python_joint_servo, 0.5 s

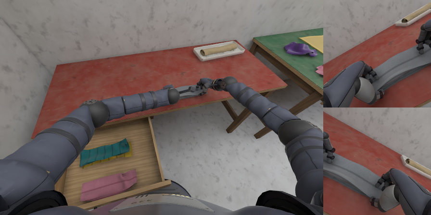R joints 50 38 -61 65 68 -34 7, 683 -233 819, 8 24 -97, 96 24 13, 16, tips 15 25 124, 15 68 125, 6 44 74, -10 40 66, -21 39 60. L joints 60 4 -89 67 15 -66 99, 635 -65 819, 18 -16 -97, -96 -24 -14, 17, tips 15 -25 124, 15 -69 125, 6 -44 75, -10 -40 66, -21 -39 60. Torso joints 723. Base. Head 0 54. Camera 123 0 1425, 58 0 -81, 0 -100 0
right.servo_j([0.871, 0.663, -1.058, 1.140, 1.193, -0.586, 0.122])
right.gripper.move(0.016)
right.move_thumb(0.015, 0.025, 0.124)
right.move_index(0.015, 0.068, 0.125)
right.move_middle(0.006, 0.044, 0.074)
right.move_ring(-0.010, 0.040, 0.066)
right.move_little(-0.021, 0.039, 0.060)
left.servo_j([1.053, 0.063, -1.546, 1.178, 0.270, -1.149, 1.723])
left.gripper.move(0.017)
left.move_thumb(0.015, -0.025, 0.124)
left.move_index(0.015, -0.069, 0.125)
left.move_middle(0.006, -0.044, 0.075)
left.move_ring(-0.010, -0.040, 0.066)
left.move_little(-0.021, -0.039, 0.060)
torso.move(0.723)
base.move(0.000, 0.000, 0.000)
head.move(0.001, 0.948)

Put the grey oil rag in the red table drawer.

right.servo_j([0.870, 0.695, -1.080, 1.200, 1.198, -0.577, 0.174])
right.move_index(0.015, 0.069, 0.125)
left.servo_j([1.054, 0.063, -1.545, 1.177, 0.270, -1.149, 1.722])
left.gripper.move(0.016)
left.move_thumb(0.015, -0.024, 0.124)
left.move_little(-0.021, -0.039, 0.059)
head.move(-0.001, 0.948)
